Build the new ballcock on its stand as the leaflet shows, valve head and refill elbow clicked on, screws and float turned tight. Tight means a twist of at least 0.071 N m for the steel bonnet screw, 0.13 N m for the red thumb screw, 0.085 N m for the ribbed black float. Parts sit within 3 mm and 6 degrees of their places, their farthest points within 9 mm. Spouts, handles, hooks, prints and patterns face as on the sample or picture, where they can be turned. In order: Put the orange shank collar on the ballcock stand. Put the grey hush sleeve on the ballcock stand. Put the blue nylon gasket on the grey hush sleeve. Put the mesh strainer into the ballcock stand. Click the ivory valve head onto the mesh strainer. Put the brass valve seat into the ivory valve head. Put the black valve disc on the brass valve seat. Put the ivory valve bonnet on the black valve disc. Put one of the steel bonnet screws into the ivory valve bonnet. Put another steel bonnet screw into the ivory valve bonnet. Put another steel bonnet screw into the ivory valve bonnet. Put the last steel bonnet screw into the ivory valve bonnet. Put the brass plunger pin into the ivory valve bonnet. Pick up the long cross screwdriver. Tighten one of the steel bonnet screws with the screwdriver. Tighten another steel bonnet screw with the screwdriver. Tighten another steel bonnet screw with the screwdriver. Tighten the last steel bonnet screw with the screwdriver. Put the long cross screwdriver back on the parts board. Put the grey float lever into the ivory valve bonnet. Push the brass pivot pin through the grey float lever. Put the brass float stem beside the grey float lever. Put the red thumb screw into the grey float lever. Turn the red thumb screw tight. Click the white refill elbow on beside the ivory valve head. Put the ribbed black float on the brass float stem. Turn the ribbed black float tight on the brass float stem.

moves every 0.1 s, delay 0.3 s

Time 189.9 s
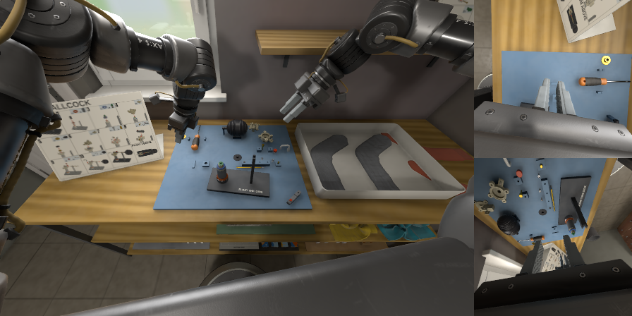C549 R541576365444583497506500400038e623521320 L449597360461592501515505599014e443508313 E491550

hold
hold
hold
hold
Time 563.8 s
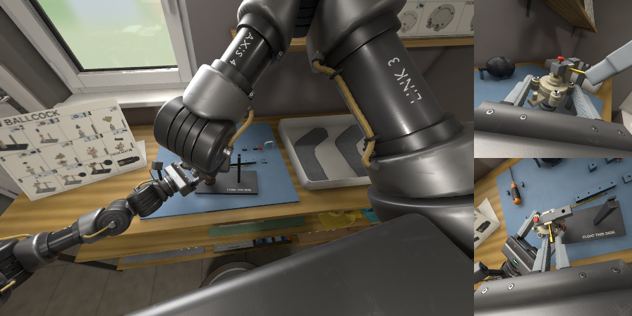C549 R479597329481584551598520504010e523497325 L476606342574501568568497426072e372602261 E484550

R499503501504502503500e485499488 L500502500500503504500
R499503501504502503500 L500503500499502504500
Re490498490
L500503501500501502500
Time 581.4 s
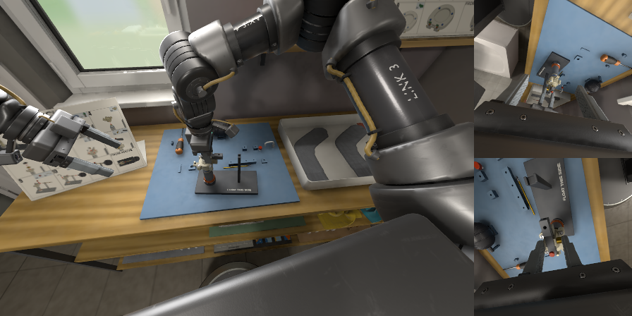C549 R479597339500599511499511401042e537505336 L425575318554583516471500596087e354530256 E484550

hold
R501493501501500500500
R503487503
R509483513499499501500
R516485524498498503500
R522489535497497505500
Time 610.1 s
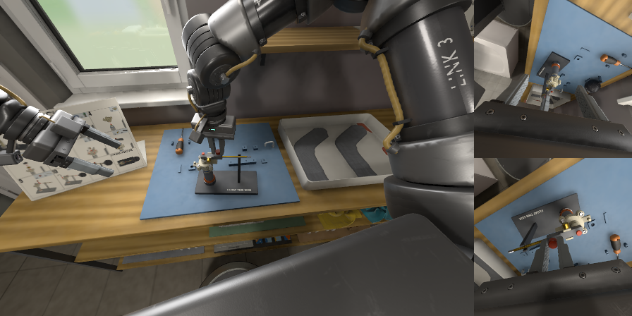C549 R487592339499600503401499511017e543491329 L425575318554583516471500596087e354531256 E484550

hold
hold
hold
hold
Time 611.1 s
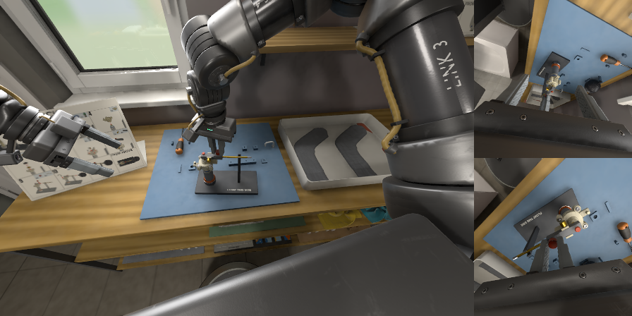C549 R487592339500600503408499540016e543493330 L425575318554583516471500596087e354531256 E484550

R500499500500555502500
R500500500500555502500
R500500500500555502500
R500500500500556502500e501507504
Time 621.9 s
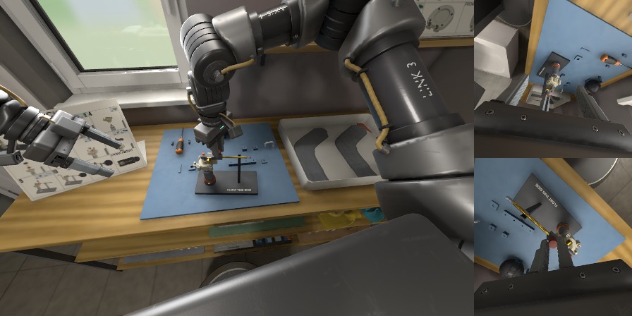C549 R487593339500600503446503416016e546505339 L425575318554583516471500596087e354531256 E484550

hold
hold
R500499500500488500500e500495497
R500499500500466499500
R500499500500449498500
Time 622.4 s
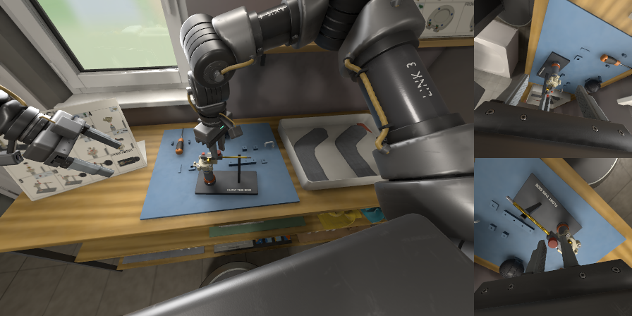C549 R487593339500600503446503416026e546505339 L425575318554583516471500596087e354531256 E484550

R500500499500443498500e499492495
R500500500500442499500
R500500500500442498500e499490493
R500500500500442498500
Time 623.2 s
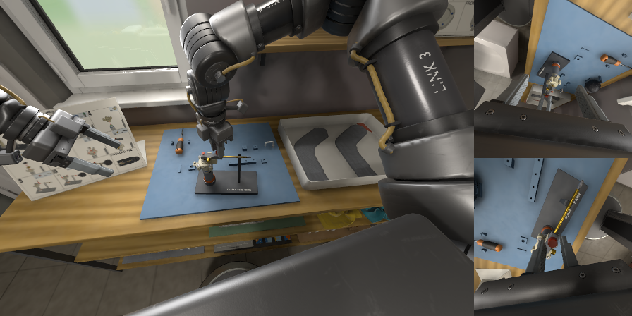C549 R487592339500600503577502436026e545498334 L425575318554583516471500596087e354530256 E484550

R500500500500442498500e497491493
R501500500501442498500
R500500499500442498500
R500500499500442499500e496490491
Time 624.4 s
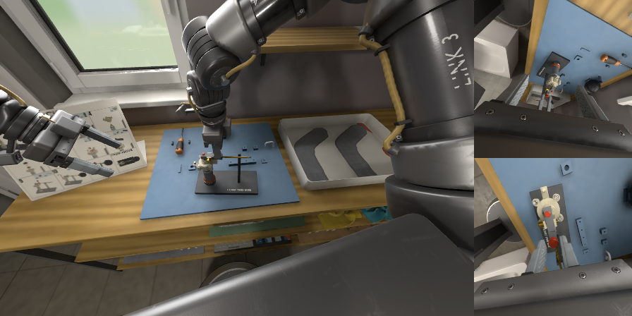C549 R487592339500600503489497599026e541489326 L425575318554583516471500596087e354531256 E484550

R500500500500441498500
R499500500500441498500e501503503
R500500500500442498500
R501500500500455499500
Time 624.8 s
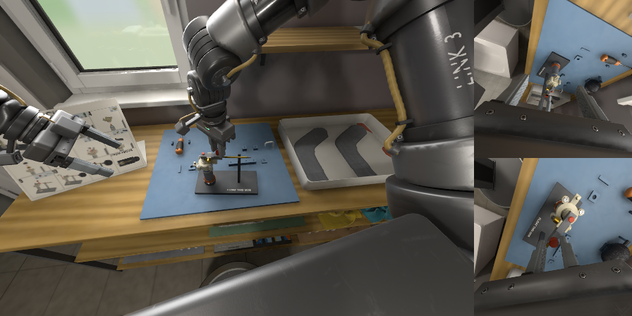C549 R487592339500600503420498559026e541488325 L425575318554583516471500596087e354531256 E484550

R501499500500477499500
R500499500500493500500
hold
hold
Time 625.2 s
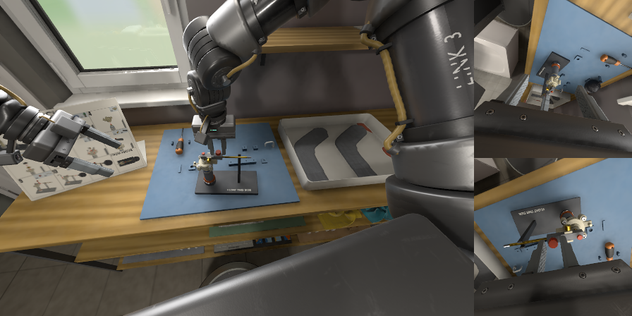C549 R488592339500600503400500493026e541488325 L425575318554583516471500596087e354531256 E484550

R500501500500500500474
hold
hold
hold
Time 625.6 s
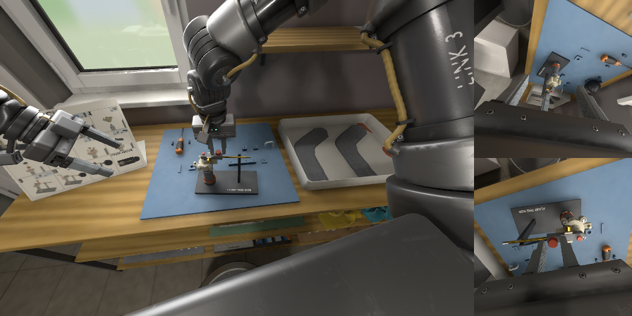C549 R487592339499600503400500490026e541488325 L425575318554583516471500596087e354531256 E484550

hold
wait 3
R500499500500504500500
R500499500500523501500
R500500500500544501500
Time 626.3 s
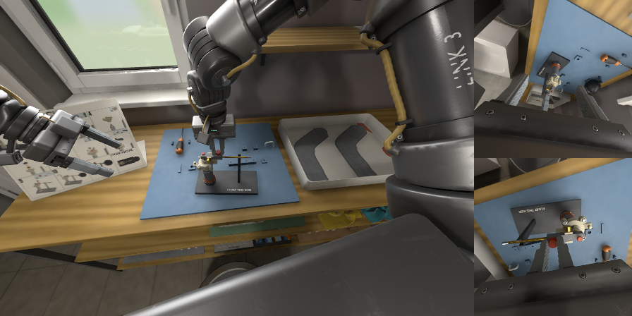C549 R487593339500600503400500490016e541488325 L425575318554583516471500596087e354531256 E484550

R500500500500555502500
R501500500500558502500
R501500500500558502500e505507507
R500500500500558502500
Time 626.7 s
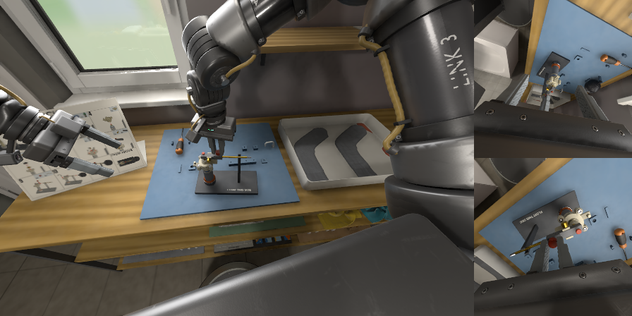C549 R487592339500600503405499531016e541489327 L425575318554583516471500596087e354531256 E484550

R500500500500558502500
R500500500500558502500
R501500500500558502500e502507506
R500500499500558501500
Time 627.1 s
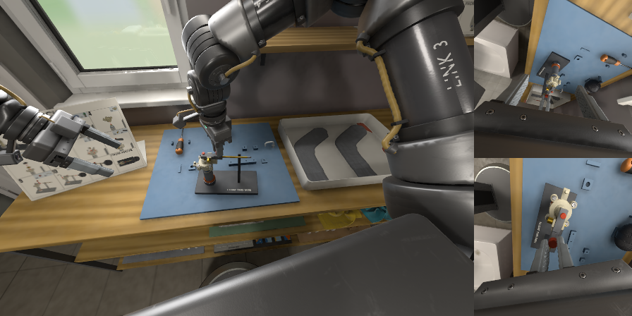C549 R487592339499600503468497595016e544494331 L425575318554583516471500596087e354530256 E484550

R500499499500557501500
R500499500500558502500
R500500500500558502500
R500500500500558502500e503507505
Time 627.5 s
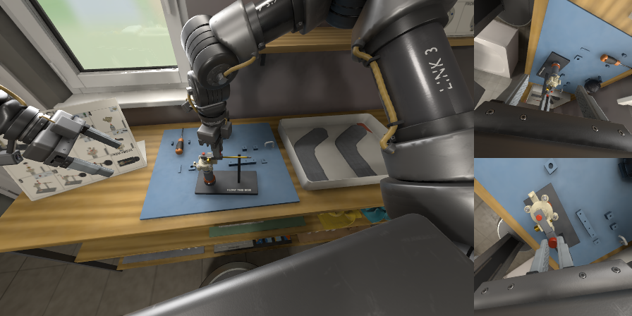C549 R487593339500600503539497592016e544496333 L425575318554583516471500596087e354531256 E484550

R500500500500558502500
R500499499500558502500
R500500499500559502500
R500500500500558502500e502507505
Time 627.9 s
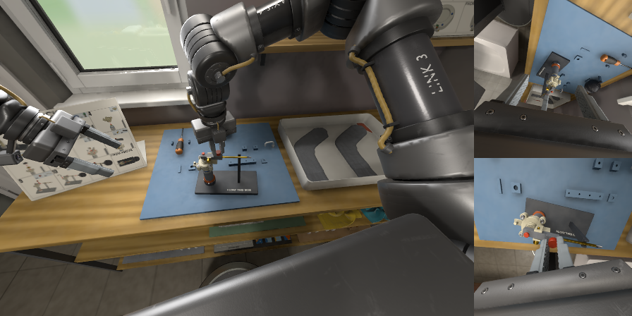C549 R487592339500600503597499524016e546501336 L425575318554583516471500596087e354530256 E484550

R501500500499557502500
R500500499499558502500e501501501
R500499499500558502500e499497498
R500499500500557501500
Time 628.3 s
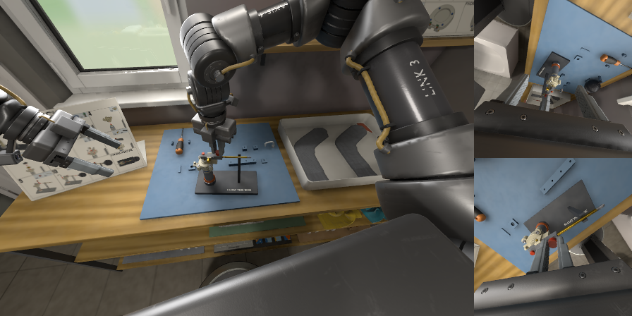C549 R487593339500600503583502445016e547504339 L425575318554583516471500596087e354531256 E484550

R500500500500558502500e500499499
R500500500500559502500e500497498
R500499500500559502500
R500499500500554502500
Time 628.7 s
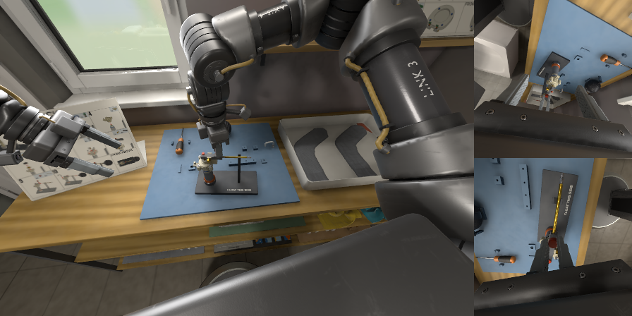C549 R487593339500600503526503404016e546504339 L425575318554583516471500596087e354531256 E484550

R500500500500535501500e501503502
hold
hold
hold
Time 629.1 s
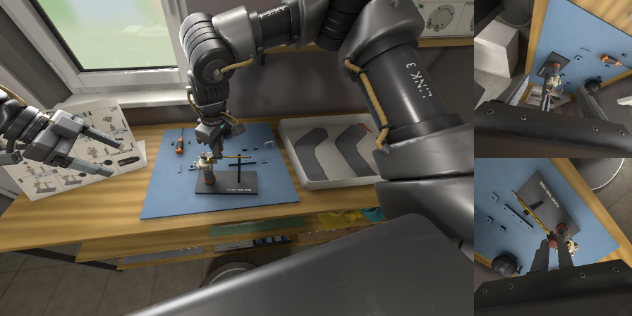C549 R487592339500600503448503415016e546505339 L425575318554583516471500596087e354530256 E484550

hold
R500500500500500500510
hold
hold
hold
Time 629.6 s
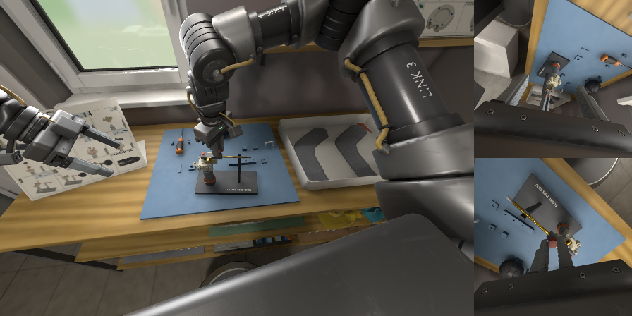C549 R487592339500600503446503416016e546505339 L425575318554583516471500596087e354530256 E484550

hold
hold
R501499500500488500500
R501499500500466499500
R500500500500449499500
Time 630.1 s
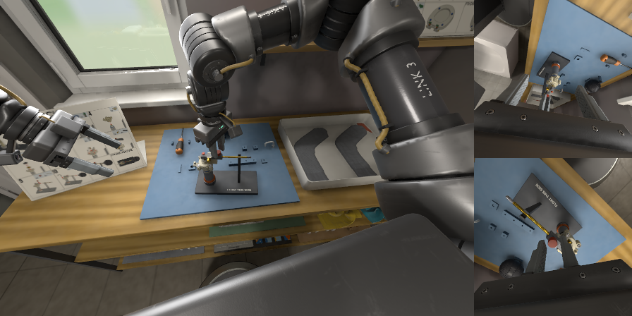C549 R487592339500600503446503416026e546505339 L425575318554583516471500596087e354531256 E484550

R500500499500443498500e498491495
R500500500500442498500
R500500500500441498500
R500500500500441498500e498490493
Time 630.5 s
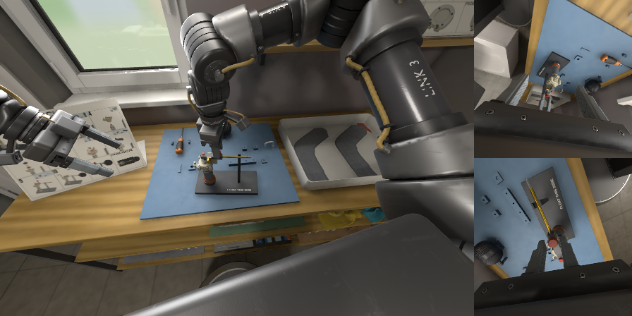C549 R487593339500600503504503400026e546503338 L425575318554583516471500596087e354531256 E484550

R500499500500442498500
R500499499500443499500
R500500500500443499500e499491493
R501500500500442498500
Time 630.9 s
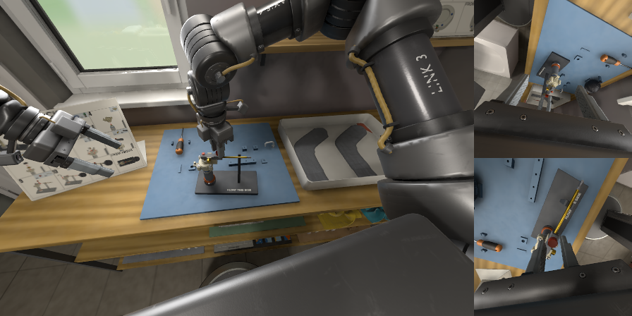C549 R487593339500600503570502429026e546500336 L425575318554583516471500596087e354531256 E484550

R501500500500442498500
R500500500500442498500
R500500500500442499500e496490492
R500500500500442499500
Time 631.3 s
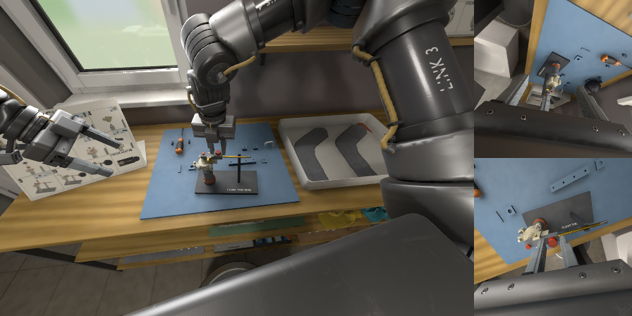C549 R487592339500600503599500513026e544495332 L425575318554583516471500596087e354530256 E484550

R500499500500442499500
R500499500500442498500
R500500500500442498500e495491491
R500500499500442498500
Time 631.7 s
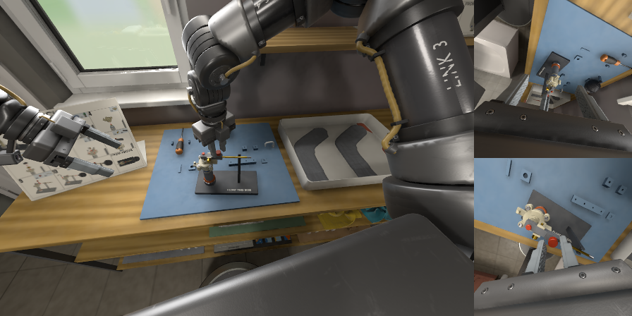C549 R487593339500600503566498575026e543493330 L425575318554583516471500596087e354530256 E484550

R500500499500442499500
R500500500500442499500e499497497
R500500500500442499500
R501500501500442498500e500500500
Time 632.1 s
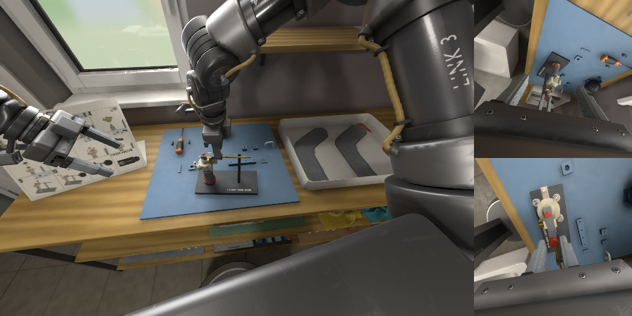C549 R487592339500600503489497599026e541489326 L425575318554583516471500596087e354531256 E484550

R500500500500442498500e501502502
R500500500500442498500
R500500500500442498500
R500499500500454499500
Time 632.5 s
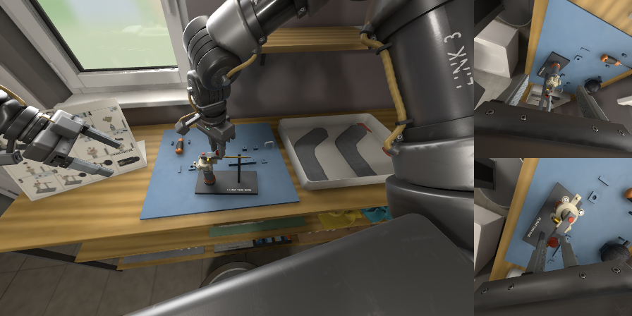C549 R487592339500600503414498550026e541488326 L425575318554583516471500596087e354530256 E484550

R500499499500476500500
hold
hold
hold
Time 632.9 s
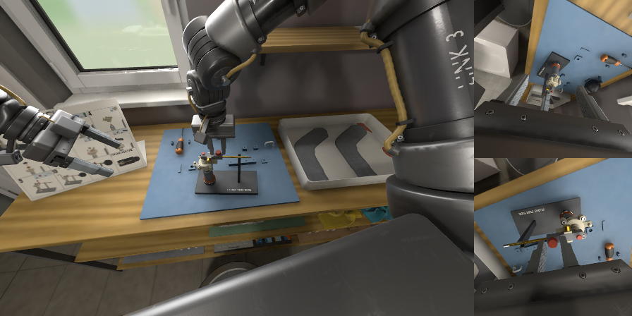C549 R487592339500600503400500492026e540487324 L425575318554583516471500596087e354530256 E484550

R500500500500500500474
R500500500
hold
hold
hold
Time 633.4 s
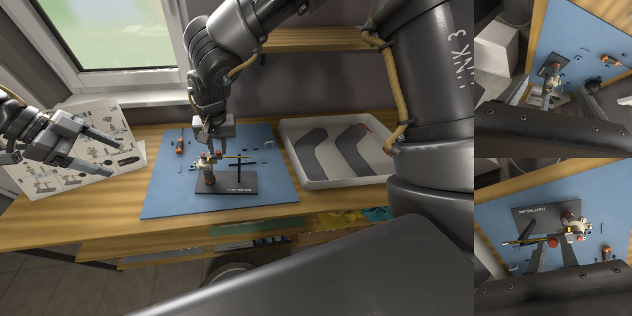C549 R487592339499600503400500490026e540487324 L425575318554583516471500596087e354530256 E484550

hold
R500500500500504500500
R500500500500523500500
R500500500500544501500
R500500500500556502500
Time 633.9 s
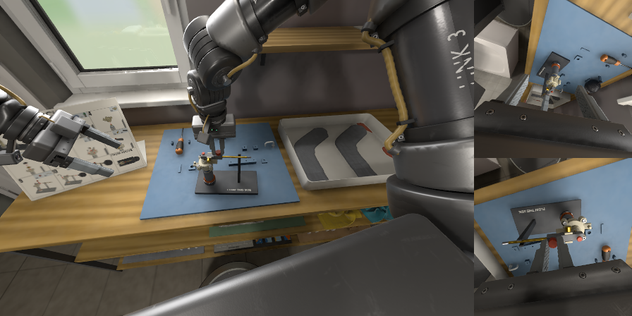C549 R487592339499600503400500491016e540487324 L425575318554583516471500596087e354530256 E484550

R501500500500558502500e505507508
R501500500500558502500
R500500500500558502500
R500500500500558501500
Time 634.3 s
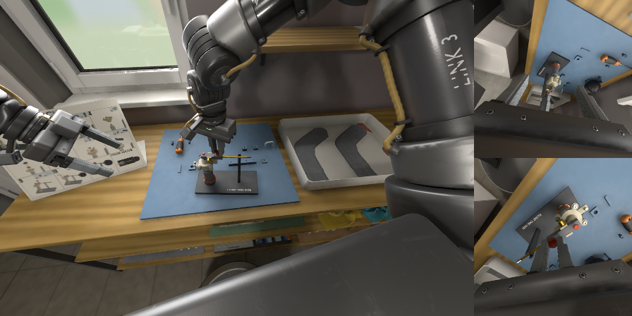C549 R487592339500600503413498550016e542489327 L425575318554583516471500596087e354530256 E484550

R500500500500558501500e502507506
R501500500500558502500
R501500500500558502500
R501500499500558502500
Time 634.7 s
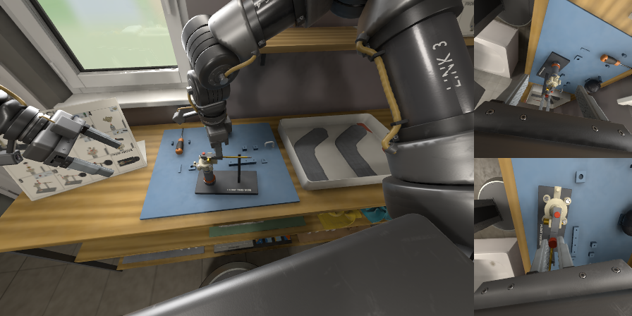C549 R487592339500600503488497599016e543493331 L425575318554583516471500596087e354531256 E484550

R501500499500556501500e501507505
R500500500500488500500
hold
hold
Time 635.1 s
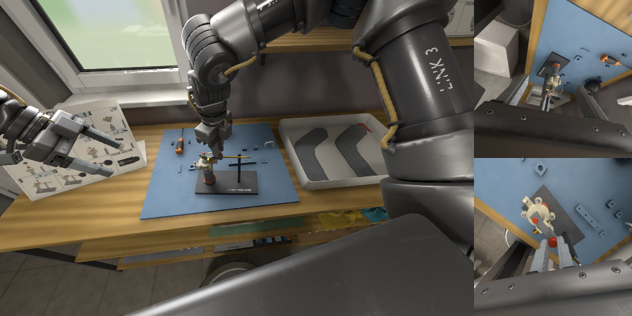C549 R488592339500600503563498577016e545497333 L425575318554583516471500596087e354530256 E484550

hold
hold
R500500499499520501500
R500500499499536501500
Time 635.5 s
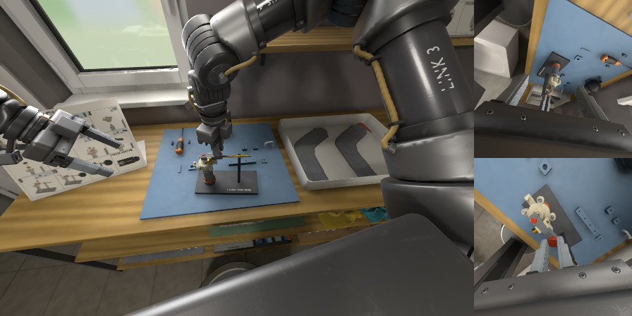C549 R488592340499600504538497592016e545496333 L425575318554583516471500596087e354530256 E484550

R500500501500529501500
R500500501500513500500
hold
hold
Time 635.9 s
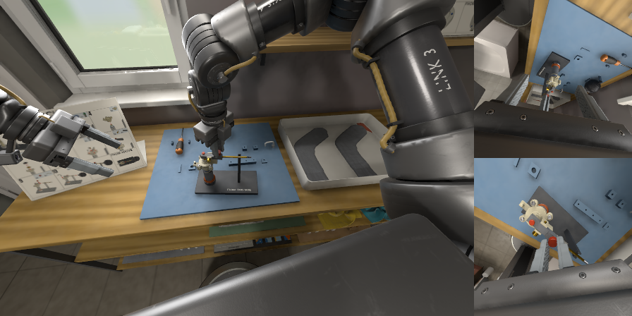C549 R488592339500600503564498577016e545497334 L425575318554583516471500596087e354530256 E484550

R500500499501496500500
R500500499500492500500
R500500499500493500500
hold
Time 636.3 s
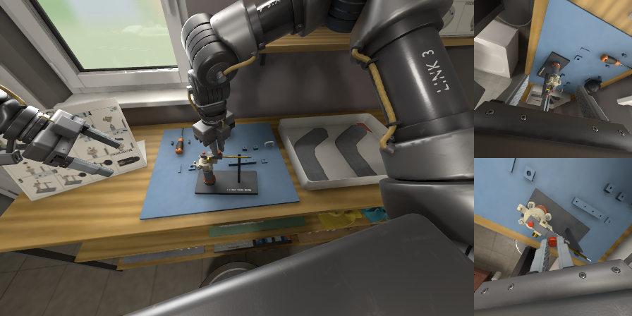C549 R487592340500600503566498575016e545497334 L425575318554583516471500596087e354530256 E484550

hold
R500500500500500500510
R500500500500500500509
hold
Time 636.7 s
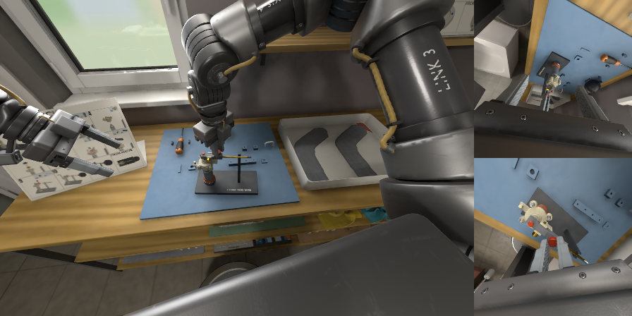C549 R487592339499600504561498579016e545497334 L425575318554583516471500596087e354530256 E484550

hold
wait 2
R500492499
R503485501500499500500
R514486512499495500500
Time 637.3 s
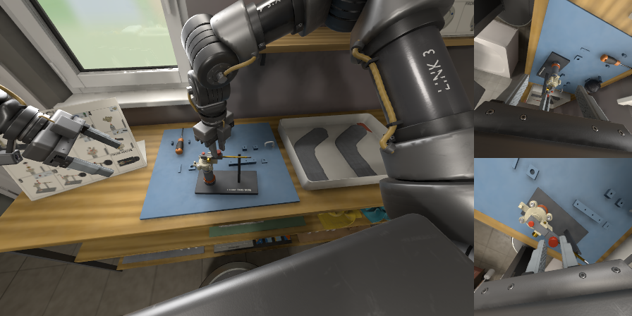C549 R487592340500600504561497579025e545497334 L425575318554583516471500596087e354530256 E484550

R527493523499491500500
R537501532499488500500e530498504
R542507536499486499500
R543512536500486499500
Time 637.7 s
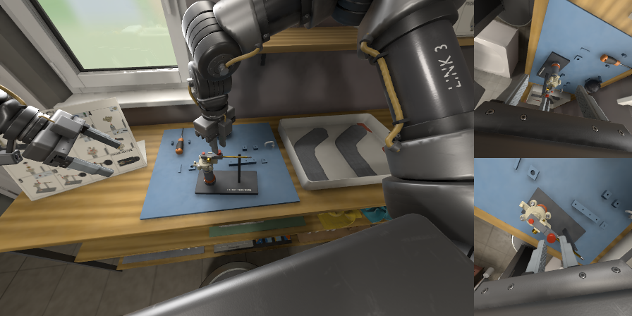C549 R490588341499600503559498581025e549495333 L425575318554583516471500596087e354530256 E484550

R542515536500486499500
R541518536500485500500e531521512
R541521535500485500500e532530516
R540524534499485500500e530534516
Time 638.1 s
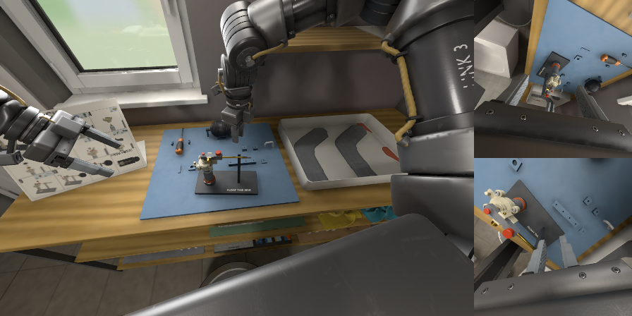C549 R508591357500600502541498591025e564497336 L425575318554583516471500596087e354531256 E484550

R539527533499485499500e525532513
R538530532500485499500e521531511
R536531531500485499500e518531510
R536532531500485500500e516531509
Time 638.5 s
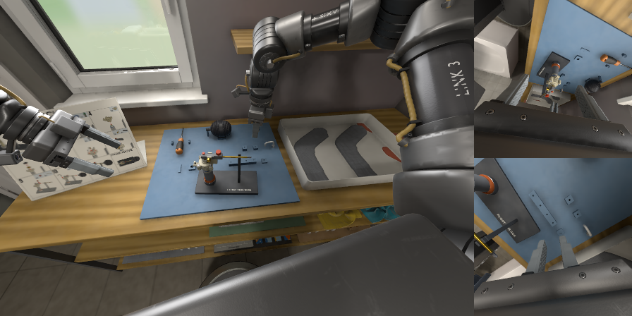C549 R522599370499600501523499597025e574507341 L425575318554583516471500596087e354530256 E484550

R535533529500486500500e512530508
R531530526500487500500e509527506
R524524521500489500500e506525505
R514514512e503515503
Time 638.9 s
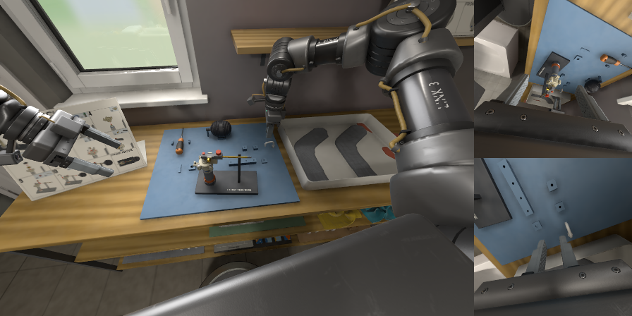C549 R537612383500600500502500600025e581520346 L425575318554583516471500596087e354531256 E484550

Re502506501
hold
hold
hold
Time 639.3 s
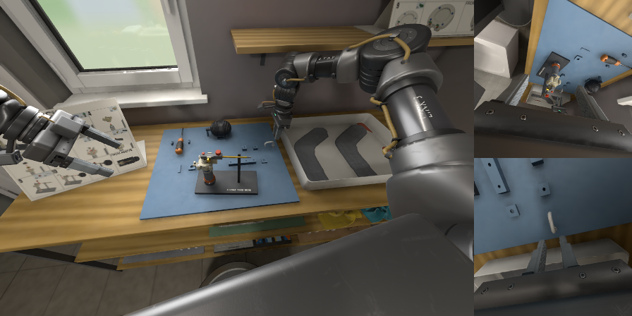C549 R548622392500600499488501599025e584529347 L425575318553583516471500596087e354530256 E484550

hold
R500500500500499500500
R499501500500499500497
R496508500
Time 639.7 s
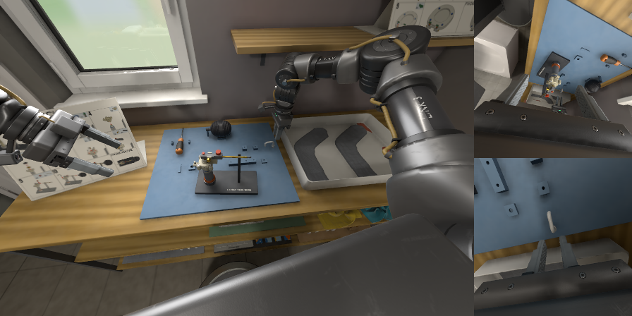C549 R548622392500600500488500599025e584530348 L425575318554583516471500596087e354530256 E484550

R494516500
R495521501
R497522501
R499520500
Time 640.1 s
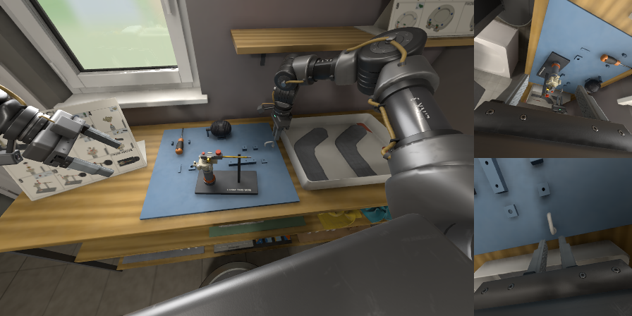C549 R547624392500600500487500599022e583530348 L425575318554583516471500596087e354530256 E484550

R500516499
R501512499
R500509500
hold
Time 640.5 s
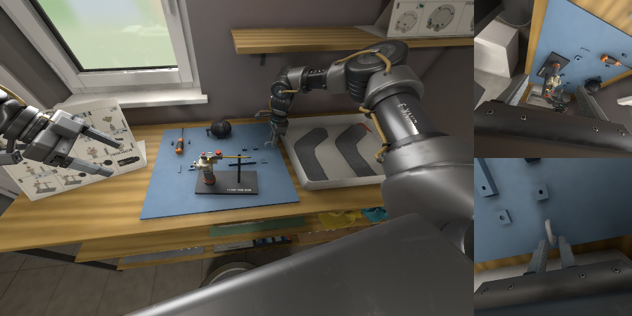C549 R546632392500600499487501599022e581536349 L425575318554583516471500596087e354530256 E484550

hold
hold
R500500500500500500478
R500500500
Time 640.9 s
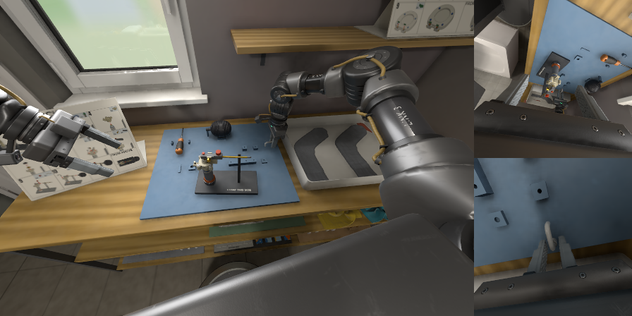C549 R546636392500600499487500599022e581538350 L425575318554583516471500596087e354530256 E484550

hold
hold
hold
hold
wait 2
